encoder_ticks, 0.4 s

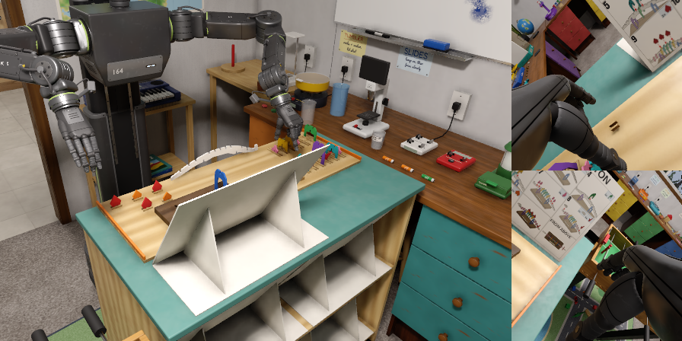R joints 112 73 -113 114 69 -58 48, 518 -315 237, 0 0 -100, 100 0 0, 81, tips 13 -10 103, 18 89 104, 3 90 105, -11 90 102, -24 88 86. L joints 95 54 -113 99 56 -48 62, 585 267 131, 0 0 -100, -100 0 0, 55, tips 13 7 104, 13 -84 105, 5 -37 62, -8 -34 55, -18 -33 50. Torso joints 736. Base. Camera 1406 -574 721, -65 57 -51, 64 77 4
3328,2879,758,3345,2832,1386,2594,81,13,-10,103,18,89,104,3,90,105,-11,90,102,-24,88,86,3131,2665,762,3170,2685,1501,2752,55,13,7,104,13,-84,105,5,-37,62,-8,-34,55,-18,-33,50,736,0,0,2048

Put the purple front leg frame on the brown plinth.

3325,2879,757,3345,2828,1389,2596,81,13,-10,103,18,89,104,3,90,105,-11,90,102,-24,88,86,3117,2761,735,3032,2839,1635,2485,55,13,7,104,13,-86,106,5,-36,62,-8,-34,55,-18,-33,49,738,0,0,2048
